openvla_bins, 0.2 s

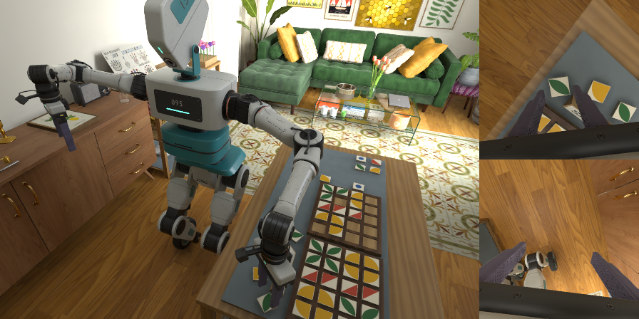R -672 -75 1101, -2 82 57, -66 -44 61, 128. L 80 367 783, -2 82 57, -43 -52 74, 55. Base. Camera 818, 2 -82 -57

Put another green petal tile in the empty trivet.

128 128 128 128 128 128 255 129 132 132 128 128 128 110 128 128 128
